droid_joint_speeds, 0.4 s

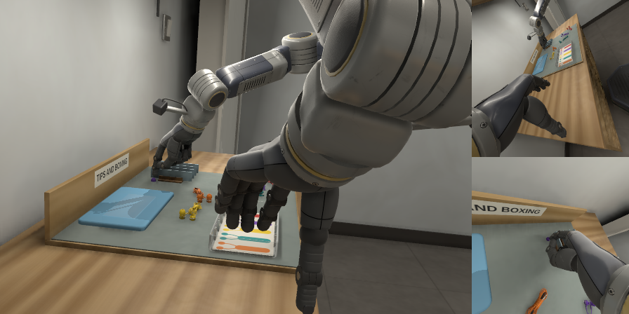R joints 32 89 -109 75 60 -73 99, 603 -234 38, -5 6 -100, 71 -70 -7, 0, tips 32 78 94, 29 110 122, 6 40 64, -10 38 59, -22 37 55. L joints 15 107 113 90 -95 -115 -165, 349 393 145, 8 -18 -98, -40 89 -20, 96, tips 15 12 123, 21 -106 124, 4 -106 125, -13 -107 122, -28 -104 102. Torso joints 509. Base. Camera 358 780 313, 10 -97 -21, -99 -11 8

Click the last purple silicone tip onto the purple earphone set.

[-0.09, -0.05, -0.02, -0.09, -0.06, 0.01, 0.03, 1.00, 0.000, 0.000, 0.000, 0.000, 0.000, 0.000, 0.000, 0.000, 0.000, 0.000, 0.000, 0.000, 0.000, 0.000, 0.000, 0.00, 0.00, 0.00, 0.00, 0.00, 0.00, 0.00, 0.00, 0.000, 0.000, 0.000, 0.000, 0.000, 0.000, 0.000, 0.000, 0.000, 0.000, 0.000, 0.000, 0.000, 0.000, 0.000, 0.000, 0.000, 0.000, 0.000]
